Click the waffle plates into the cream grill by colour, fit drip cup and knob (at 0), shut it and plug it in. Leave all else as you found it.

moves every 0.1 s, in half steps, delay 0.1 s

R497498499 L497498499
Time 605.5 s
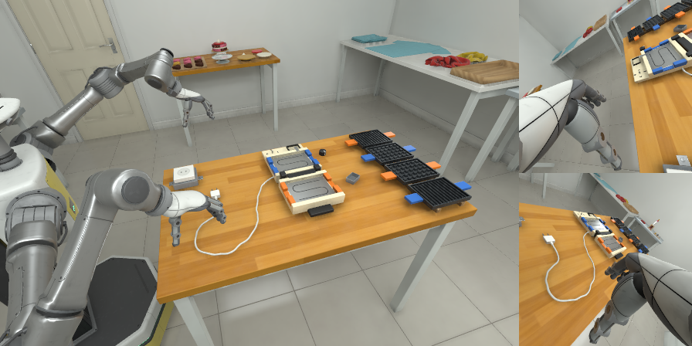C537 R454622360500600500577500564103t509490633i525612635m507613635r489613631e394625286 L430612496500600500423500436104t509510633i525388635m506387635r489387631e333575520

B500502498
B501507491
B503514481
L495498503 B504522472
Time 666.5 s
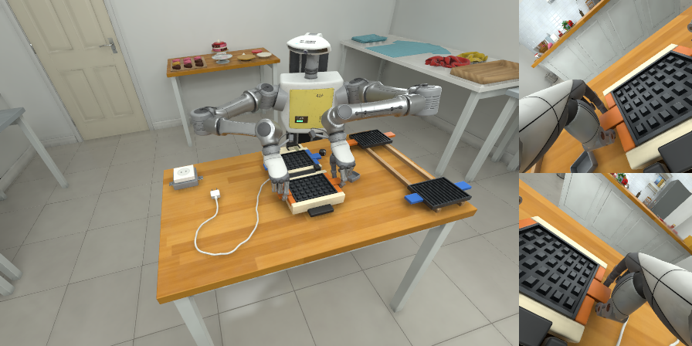C537 R512655426500600499523499403020t515528634i517579635m507548568r489546560e434616504 L567655441500600499471501596020t515472633i517420635m507451568r489453560e645594479

R502436503t499493500i500503500m500500506r500499506 L505436504500504500500t499507501i499497500m500501509r500501506
R502432503m500500507r500499506 L506432506499508498500t499506501i500497500m500500507r500501506
R501448502i500498500m499500506r500499505 L511450510498518497500t499506500i500495500m500500505r500501505
R501470502i500498500r500499504 L515474514500526496500t499508500i500491500r500502504
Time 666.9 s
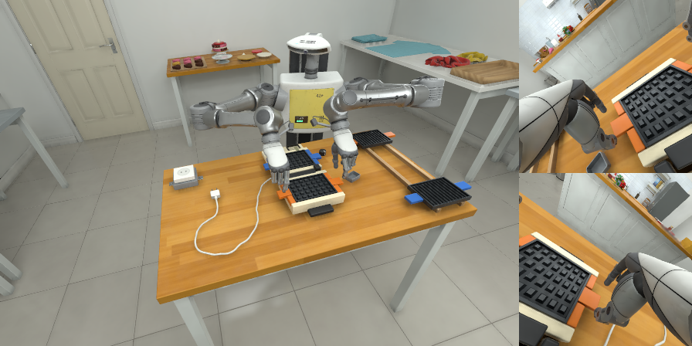C537 R512642426500600499523499403030t514519634i517585635m507547576r489544568e434610503 L567642442501600498475502597032t513481634i516414635m507453577r489455568e646588481

Ri500497500m500500503r500499502 L521492516499532494500i500494500m500500502r500501503
L522500517499538494500i500498500
L523502519499538494500i500501500
L524502521499538494500t500501500i500502500
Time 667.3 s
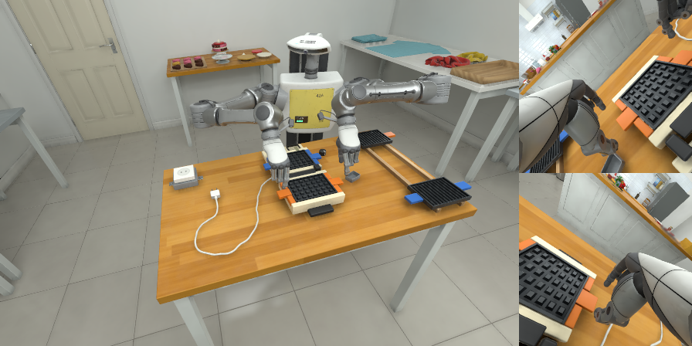C537 R512640426500600499523499403029t513519634i516582635m507547580r489543571e435608503 L571640444504600497496503600042t512488634i516407635m507453580r489456571e654587485

L521500520499538494500
L521502520499538494500
L521504520499538494500
L523502519497538495500
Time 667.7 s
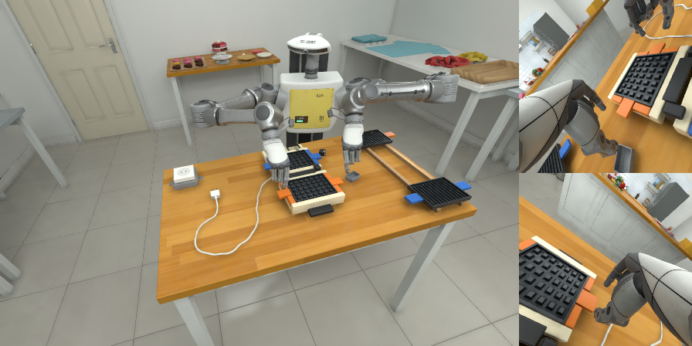C537 R512640426500600499523499403029t513519634i517582635m507547580r489543571e435608503 L576641448508599494524504597042t512489634i516409635m507453580r489456571e664588489

L523502519497538495500
L521502520499538494500
L521502520499538494500
L521502520499538494500
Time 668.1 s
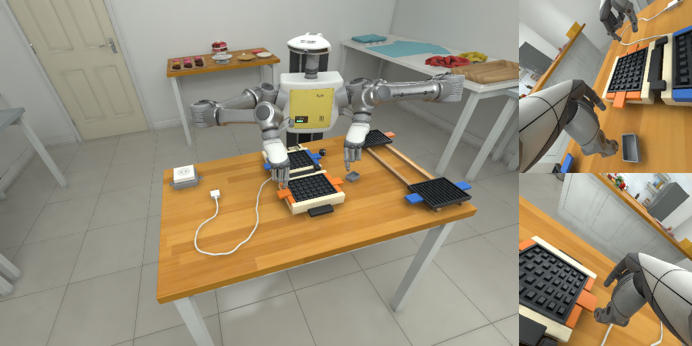C537 R512640426500600499523499403029t513519634i517582635m507547580r489543571e435608503 L581642452511599489554504584042t512489634i516409635m507453580r489456571e674591495

L523502519499538494500
L523502519499536494500
L519502517499530494500
L512502512500522496500
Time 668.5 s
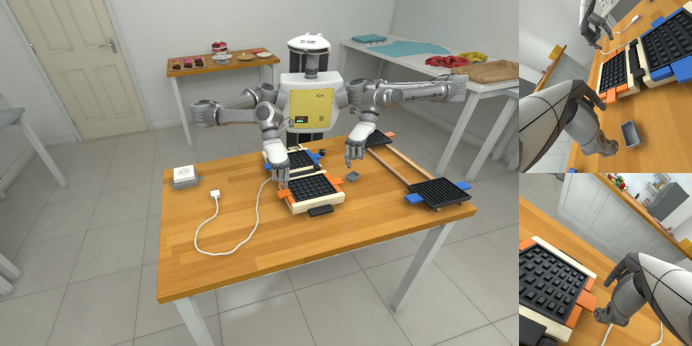C537 R512640426500600499523499403029t513519634i517582635m507547580r489543571e435608503 L586643455512598484574502567042t512489634i516409635m507453580r489456571e681593501

L504502507
L502500503
L501498502500500500500
hold
hold
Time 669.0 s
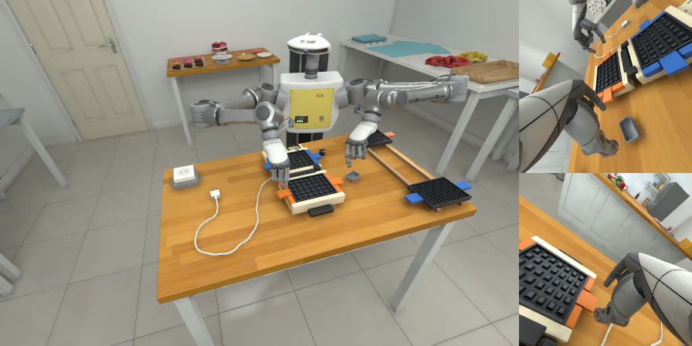C537 R512640426500600499523499403029t513519634i517582635m507547580r489543571e435608503 L587643456512598483579501561042t512489634i516409635m507453580r489456571e684594503

L499498503
hold
hold
R499498503
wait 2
L499514503
L499530503
L499546503
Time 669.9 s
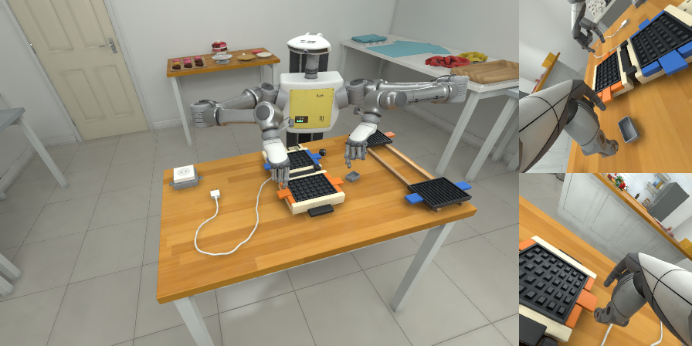C537 R512640426500600499523499403029t513519634i517582635m507547580r489543571e435608503 L586645457512598483579501561042t512489634i516409635m507453580r489456571e684595503

L498554504
L497554502
L499546503i500502500e499518494
L499536503t501497500i500506500
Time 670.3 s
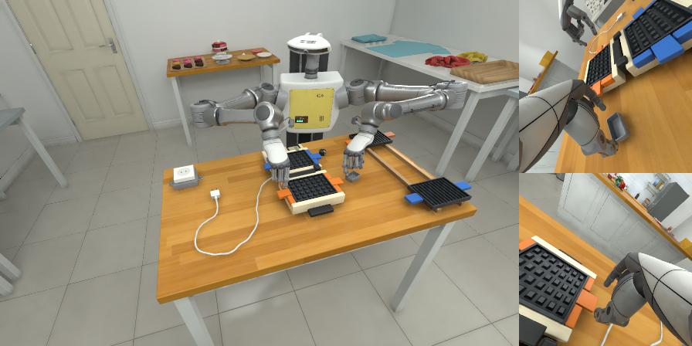C537 R512640426500600499523499403029t513519634i517582635m507547580r489543571e435608503 L586655457512598483579501562042t512489634i516409635m507453580r489456571e684600501

L499526503t501493500i500509500
L501514502t502490500i500511500
L501504502t502491500i500506500
Lt499503500i500500501
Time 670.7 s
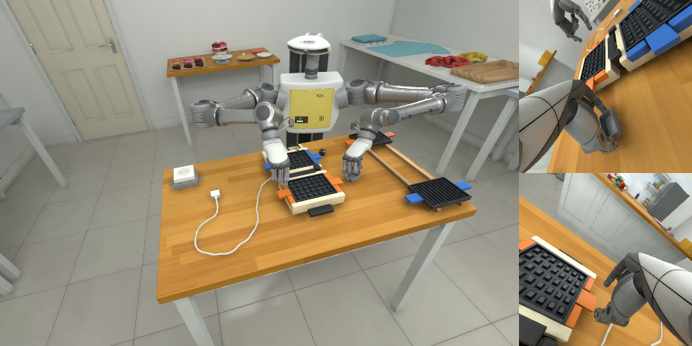C537 R512640426500600499523499403029t513519634i517582635m507547580r489543571e435608503 L586661457512598483579501561031t513483634i516418635m507453580r489456571e684602501

Lt500494499i501510498m500500499r500500499
Lt500483497i502521495m500500496r500500497
Lt502473495i504528493
Lt502473495i503525494m500500497r500500497
Lt502470494i503527493m500500497r500500497
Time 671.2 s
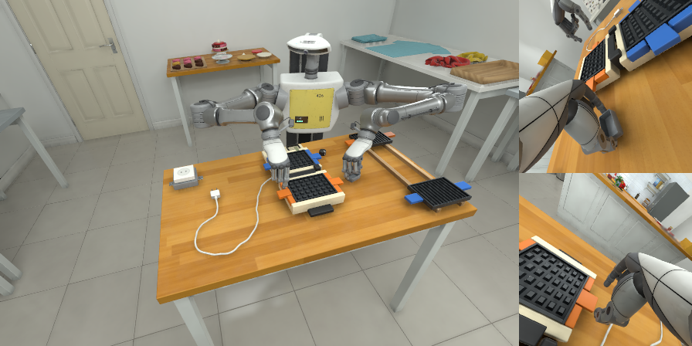C537 R512640426500600499523499403029t513519634i517582635m507547580r489543571e435608503 L586661457512598483579501561030t513483634i517421635m507453577r489456569e684602501

Lt502470493m500500497r500500497
Lt503470493m500500497r500500497
Lt502470493m500500497r500499497
Lt502471493i503528492m500500497r500499497
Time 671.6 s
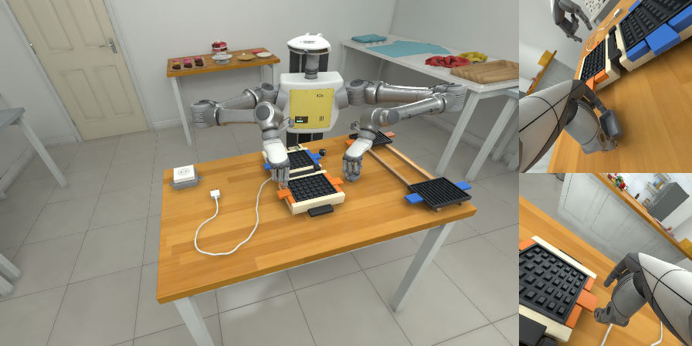C537 R512640426500600499523499403029t513519634i517582635m507547580r489543571e435608503 L586661457512598483579501561029t513482634i516421635m507453573r489456565e684602501

Lt502471493m500500497r500499497
Lt503471493m500500497r500499497
L501500502t502471493m500499498
Lt502471493m500499498r500499499
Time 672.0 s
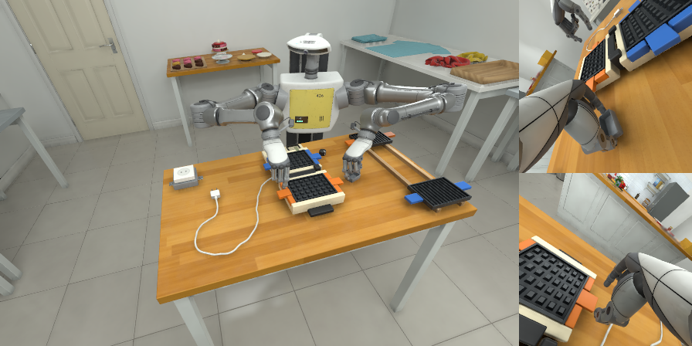C537 R512640426500600499523499403029t513519634i517582635m507547580r489543571e435608503 L586661457512598483579501561029t513482634i515421635m507453570r489455562e684602501

Lt502471493r500499499
L500500500t502471493
Lt502471493
Lt502471493i505528492
L501492502t502471493
L501476502t502471493
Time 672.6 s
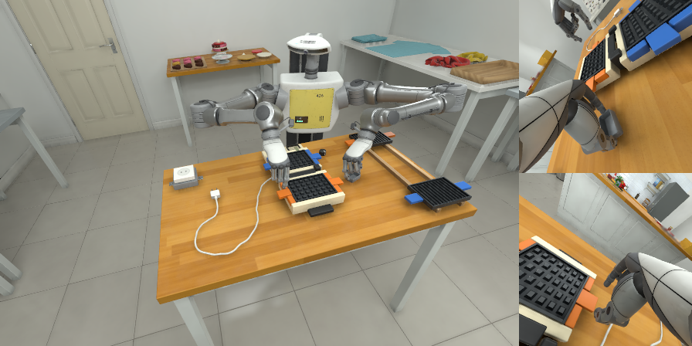C537 R512640426500600499523499403029t513519634i517582635m507547580r489543571e435608503 L586661457512598483579501562030t513482634i515421635m507452568r489454560e684602501

L499456503t501471493
R499498503 L499438503t502471494
L499428503t502471494
L499426503t502471493
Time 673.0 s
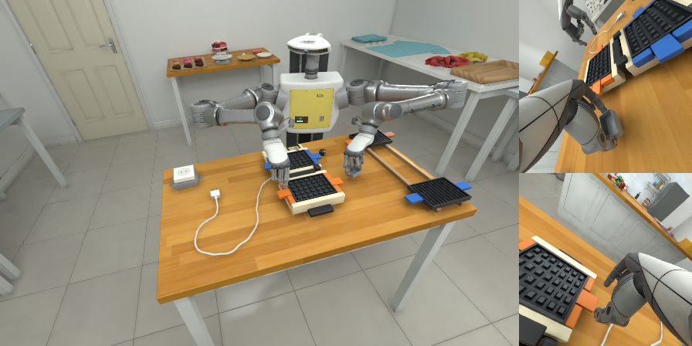C537 R512640426500600499523499403029t513519634i517582635m507547580r489543571e435608503 L586655457512598483579501562030t513482634i517421635m507452568r489454560e684599502

L498434501t502471493
L500448500t502471493
L501466502t502471493
L501482502t502471493
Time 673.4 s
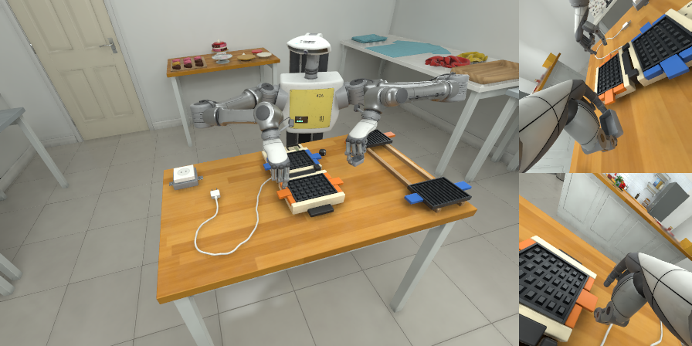C537 R512640426500600499523499403029t513519634i517582635m507547580r489543571e435608503 L586640457512598483579501561030t513482634i517421635m507452568r489454560e683593503

Lt502471493
Lt502471493
L499500503t502471493
Lt502471493
Lt502471493
L499500503t502471493
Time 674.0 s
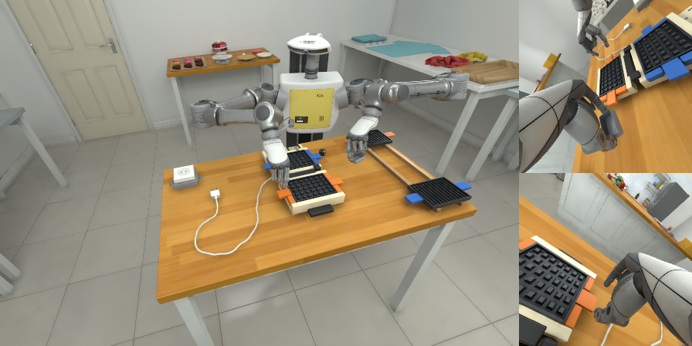C537 R512640426500600499523499403029t513519634i517582635m507547580r489543571e435608503 L586638457512598483579501561030t513482634i517421635m507452568r489454560e683592503

Lt502471493
Lt502471493
Lt503471493
Lt503471493
Lt503471493 B500500501
Lt503471493 B497500510
Lt503471493 B492499526
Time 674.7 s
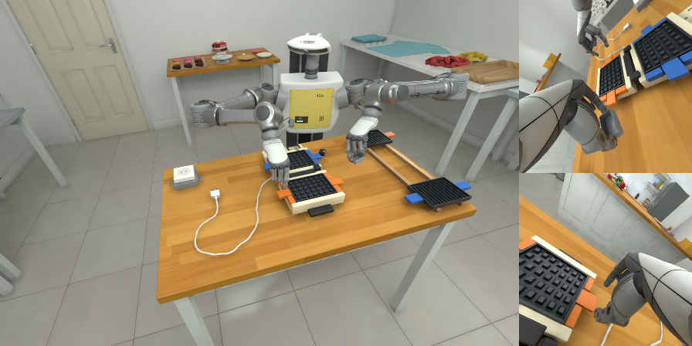C537 R512640426500600499523499403029t513519634i517582635m507547580r489543571e435608503 L586638457512598483579501562030t513482634i517421635m507452568r489454560e683593503

Lt503471493 B487497543
Lt503471493 B484497556
Lt503471493 B482497564
Lt503471493 B481496565
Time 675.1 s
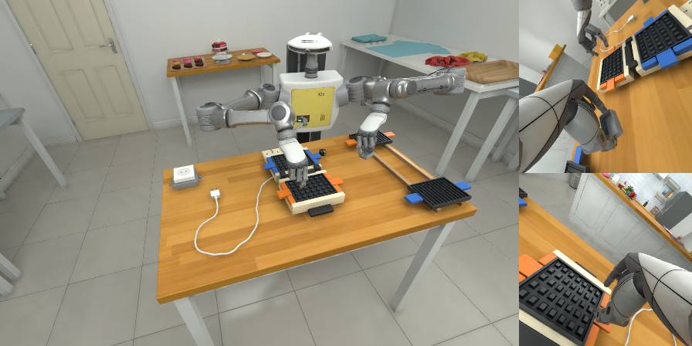C537 R530640427500600499534499406029t513519634i517582635m507547580r489543571e445608494 L601638465514598485571501570030t513482634i517421635m507452568r489454560e692592522

Lt503471493 B482496560
Lt503471493 B485497550
Lt503471493 B490499535
Lt503471493 B496499517
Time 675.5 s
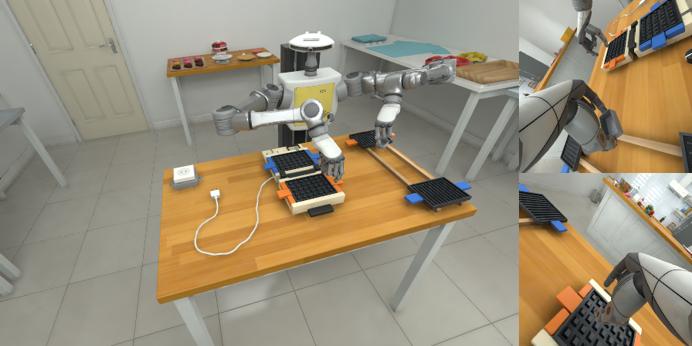C537 R556640431500600499548499413029t513519634i517582635m507547580r489543571e463608483 L619638480516598487560501580030t513482634i517421635m507452568r489454560e701593554

Lt503471493
Lt503471493
Lt503471493
Lt503471493
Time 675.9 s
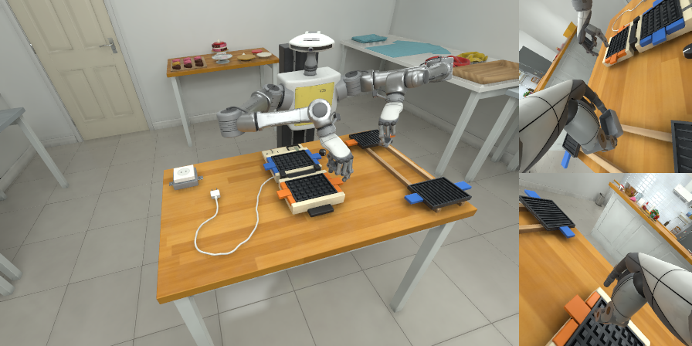C537 R563640432500600499552499415029t513519634i517582635m507547580r489543571e466608482 L624638484517598488556501583030t513482634i517421635m507452568r489454560e702593559

Lt503471493
Lt503471493
Lt503471493
Lt503471493
